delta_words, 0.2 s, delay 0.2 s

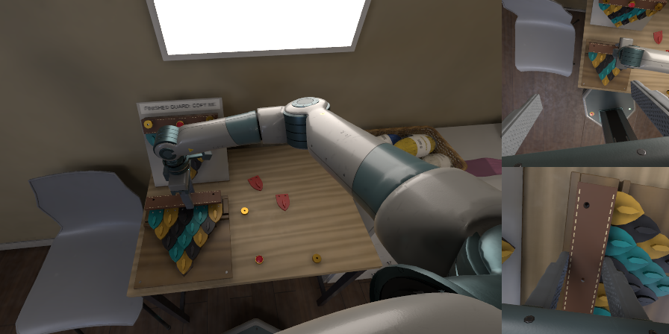R -202 681 430, 0 100 0, 11 0 -99, 47. L -361 79 376, 0 100 0, 93 0 37, 128. Base. Head -21 50. Camera 769, 0 77 64, 100 0 0

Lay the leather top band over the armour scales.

R right 1 down 6 tipnear 1 close 10 L right 0 tipaway 0 B500500500
